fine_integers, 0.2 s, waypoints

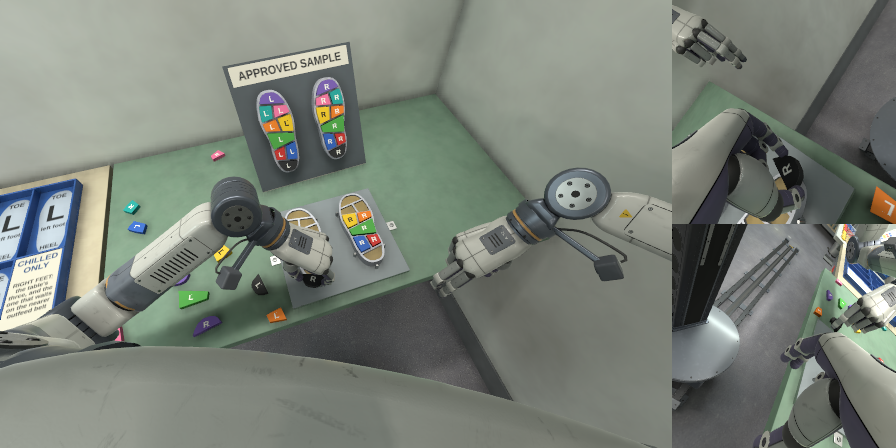R 365 -188 107, 0 1 -100, -49 87 1, 86, tips 15 -4 124, 24 98 126, 6 98 126, -10 40 66, -22 39 60. L 331 97 76, -1 0 -100, 0 100 0, 22, tips 15 -21 124, 15 -72 125, 6 -44 63, -10 -42 57, -22 -41 51. Base. Head 10 57. Camera 118 12 625, 53 9 -84, 17 -99 0
36515,-18776,10674,7945,-30390,-112,8640,1548,-372,12427,2357,9760,12562,632,9776,12554,-1001,4046,6576,-2162,3871,5977,33112,9668,7598,-33,-31362,29,2160,1495,-2138,12436,1497,-7204,12501,640,-4392,6318,-969,-4155,5701,-2164,-4096,5139,0,0,0,1715,10011

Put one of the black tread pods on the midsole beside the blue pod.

36523,-18790,10655,7942,-30392,-130,8659,1546,-419,12429,2354,9779,12558,628,9847,12543,-1003,4053,6587,-2139,3914,5946,36972,5082,7590,3000,-31258,21,644,1607,-3389,12167,1634,-6005,12244,639,-4441,6280,-1070,-4250,5621,-2161,-4187,5063,-3,4,-1,1719,10011
